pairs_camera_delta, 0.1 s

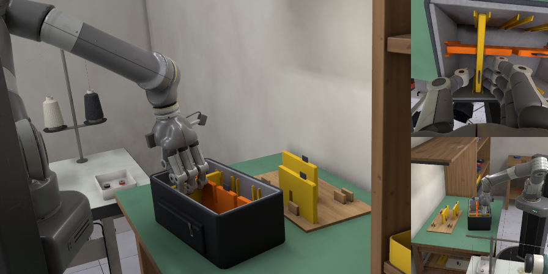R -52 115 1175, 20 93 31, 54 16 -83, 18, tips 0 -23 175, 30 19 178, 0 18 178, -30 19 178. Base. Camera 559, -10 -95 -30

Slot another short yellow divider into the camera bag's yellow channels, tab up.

position x=+0 y=-3 z=-1 grip=+2 thumb thumb_x=+0 thumb_y=-1 thumb_z=+0 index index_x=+0 index_y=+2 index_z=+0 middle middle_x=+0 middle_y=+2 middle_z=+0 ring ring_x=+0 ring_y=+3 ring_z=+0 | base forward=+0 left=+0 turn_left=+0.0
